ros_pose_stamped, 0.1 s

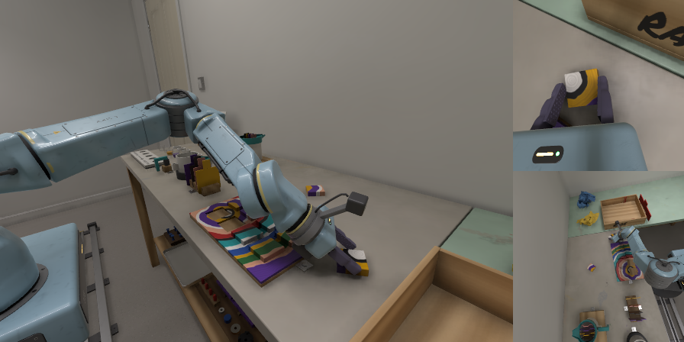R 556 -328 22, 46 -58 -67, -79 -62 -1, 49. Camera 252 -495 302, 56 77 -32, 79 -60 -6
pose: {position: {x: 0.5563, y: -0.3281, z: 0.0222}, orientation: {x: 0.822, y: -0.401, z: 0.366, w: 0.174}}
gripper: {position: 0.0495}

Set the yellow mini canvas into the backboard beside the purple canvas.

pose: {position: {x: 0.5564, y: -0.3279, z: 0.0223}, orientation: {x: 0.821, y: -0.401, z: 0.366, w: 0.174}}
gripper: {position: 0.0415}
